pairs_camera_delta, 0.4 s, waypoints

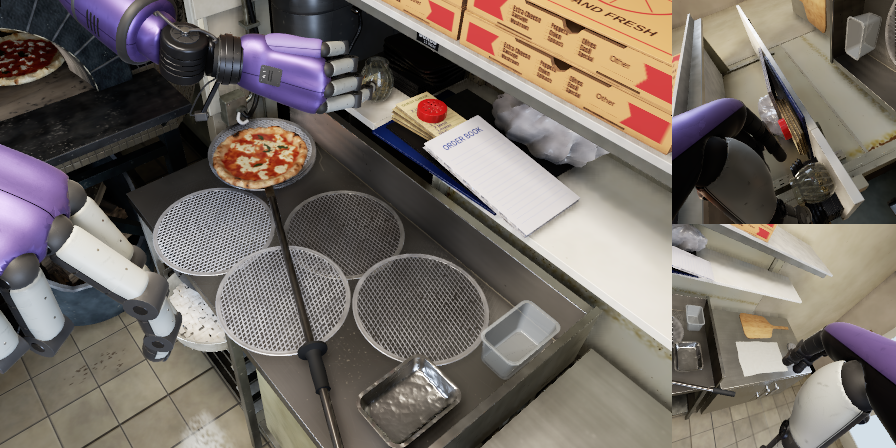R -258 82 531, 0 69 72, 99 9 -9, 168, tips 26 -19 216, 41 182 218, 11 183 219, -17 70 115, -37 69 105. L 21 -303 1205, 63 -31 71, -75 -49 45, 56, tips 27 -25 218, 26 -138 220, 11 -76 130, -17 -70 116, -37 -69 104. Camera 2106, 0 -69 -72

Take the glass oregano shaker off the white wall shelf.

R: position x=+1 y=+0 z=-1 rotation rx=+0.0 ry=-0.1 rz=+0.0 thumb thumb_x=+0 thumb_y=+0 thumb_z=+0 index index_x=+0 index_y=+0 index_z=+0 middle middle_x=-1 middle_y=+0 middle_z=+0 ring ring_x=+0 ring_y=+0 ring_z=+0 little little_x=+0 little_y=+0 little_z=+0 | L: position x=+40 y=-18 z=+17 rotation rx=-0.4 ry=+0.7 rz=+0.2 grip=-9 thumb thumb_x=+0 thumb_y=-6 thumb_z=+0 index index_x=+0 index_y=+9 index_z=+0 middle middle_x=+0 middle_y=+0 middle_z=+0 ring ring_x=+0 ring_y=+1 ring_z=+0 little little_x=+0 little_y=+0 little_z=+0
